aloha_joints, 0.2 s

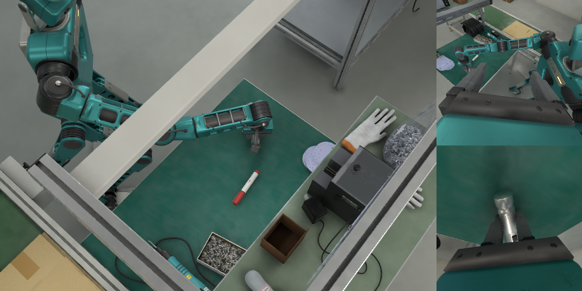R joints 66 16 -44 36 55 -89 -80, 619 -226 778, 0 17 -98, -100 2 0, 29. L joints 97 36 -44 89 -45 91 -30, 371 75 1262, -21 -83 -52, -96 26 -3, 94. Torso joints 131. Camera 442 -992 2269, 3 44 -90, 100 -8 0
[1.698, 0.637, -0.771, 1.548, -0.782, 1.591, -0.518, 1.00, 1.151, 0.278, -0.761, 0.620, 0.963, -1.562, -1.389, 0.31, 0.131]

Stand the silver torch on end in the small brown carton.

[1.698, 0.637, -0.771, 1.549, -0.782, 1.591, -0.517, 1.00, 1.167, 0.330, -0.749, 0.754, 0.965, -1.648, -1.339, 0.00, 0.131]
